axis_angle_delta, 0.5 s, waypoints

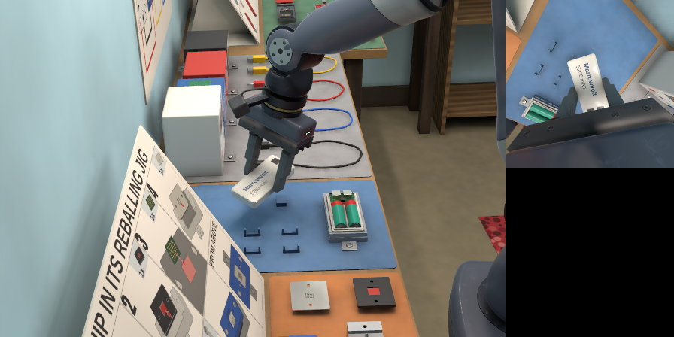R 462 -176 76, 23 3 -97, 83 -52 18, 48. Camera 349 830 695, 11 -85 -51, -99 -11 -4

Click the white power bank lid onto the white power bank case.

position: -10.1 0.7 -0.1; rotation: 0.09 0.19 0.98 30.4; gripper: 3.8
